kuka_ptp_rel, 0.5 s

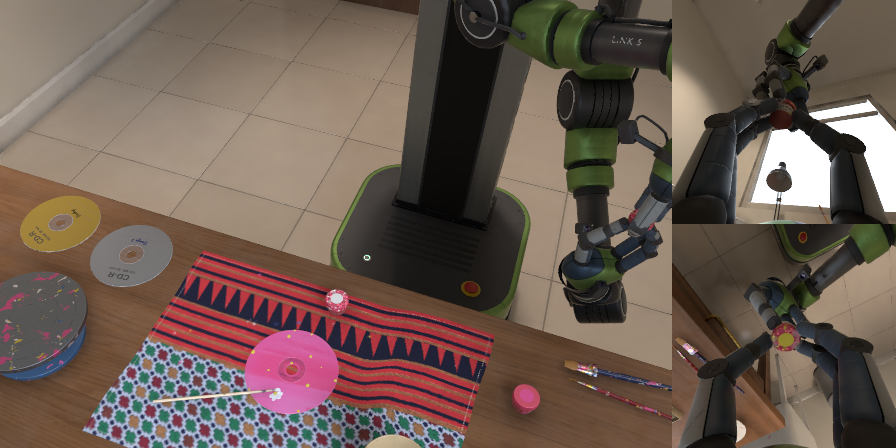R joints -60 55 54 -33 -105 -112, 442 327 117, -16 -4 -99, -93 34 14, 24, tips 0 -20 145, 12 21 146, -12 20 146. L joints 22 4 53 145 -109 -105, 436 321 92, 9 18 98, 42 -90 12, 15, tips 0 16 144, 12 -14 146, -12 -18 146. Torso joints 465. Camera 1110 140 702, -64 -24 -73, -36 93 1

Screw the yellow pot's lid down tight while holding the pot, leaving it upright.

R: PTP_REL {A1 0.06, A2 1.53, A3 -3.10, A4 -0.33, A5 -2.16, A6 4.87}
R: GRIP(8.7)
R: SET_thumb({thumb_x 0.0, thumb_y 2.9, thumb_z -1.2})
R: SET_index({index_x 0.0, index_y -1.1, index_z -0.7})
R: SET_middle({middle_x 0.0, middle_y -1.6, middle_z -0.9})
L: GRIP(0.1)
